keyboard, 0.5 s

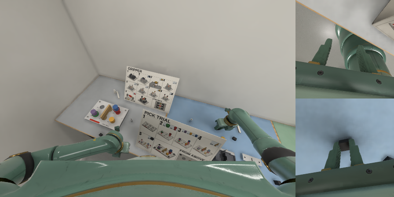R 524 721 265, -1 100 1, 100 1 -4, 19. L -152 652 105, -1 100 0, 100 1 -7, 54. Base. Head 0 53. Camera 738, 0 80 60, 100 0 0

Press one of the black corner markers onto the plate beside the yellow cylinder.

R> d1 r41 x10
